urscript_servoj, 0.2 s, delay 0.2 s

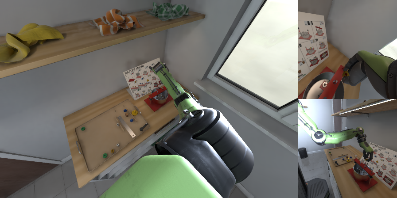R joints 25 40 72 -91 72, 498 -567 233, -1 0 -100, 3 -100 0, 14, tips 15 31 125, 24 61 126, 6 61 125, -10 43 55. Torso joints 877. Base. Head -41 53. Camera 104 -51 825, 46 -40 -80, -65 -76 0
servoj([0.4448, 0.6939, 1.2531, -1.5917, 1.2621])
rq_move(217)
set_thumb([0.015, 0.031, 0.125])
set_index([0.024, 0.061, 0.126])
set_middle([0.006, 0.061, 0.125])
set_ring([-0.010, 0.043, 0.055])
set_torso([0.877])
set_base([0.000, 0.000, 0.0000])
set_head([-0.7130, 0.9192])

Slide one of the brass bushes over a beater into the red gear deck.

servoj([0.4444, 0.6924, 1.2577, -1.5915, 1.2566])
rq_move(254)
set_thumb([0.017, 0.043, 0.122])
set_index([0.022, 0.053, 0.123])
set_middle([0.006, 0.057, 0.123])
set_base([0.000, 0.000, 0.0042])
set_head([-0.7114, 0.9193])
